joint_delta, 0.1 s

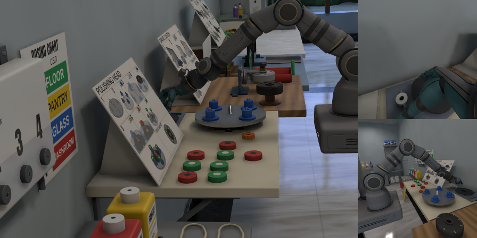R joints 0 42 -1 89 44 -6 17, 688 2 68, 50 44 -74, 66 -75 0, 60, tips 13 -10 103, 13 88 104, 5 37 63. Torso joints 536. Base. Camera 309 1897 581, 16 -95 -27, -99 -15 -6

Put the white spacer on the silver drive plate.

R486515488484510502500486t500509501i500486501m500500500 B500500500
